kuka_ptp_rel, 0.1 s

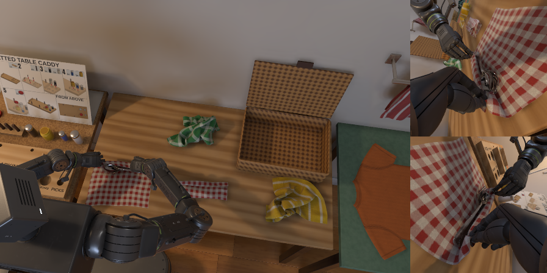R joints 23 36 -58 91 58 -37 -64, 450 -86 38, 40 0 -92, -2 100 -1, 0, tips 11 38 105, 19 42 105, 4 44 107, -10 38 102, -23 40 92. L joints 18 39 -56 96 52 -31 -52, 441 100 45, 40 0 -92, -13 99 -6, 0, tips 11 -36 105, 18 -42 106, 4 -44 107, -11 -39 103, -23 -40 92. Torso joints 854. Base. Camera -51 -435 1420, 45 6 -89, 15 -99 1

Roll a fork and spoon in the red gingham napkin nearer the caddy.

R: PTP_REL {A1 -1.26, A2 0.03, A3 0.37, A4 0.54, A5 -1.92, A6 1.09, A7 0.84}
L: PTP_REL {A1 -1.00, A2 0.13, A3 0.36, A4 0.45, A5 -1.28, A6 0.89, A7 0.24}
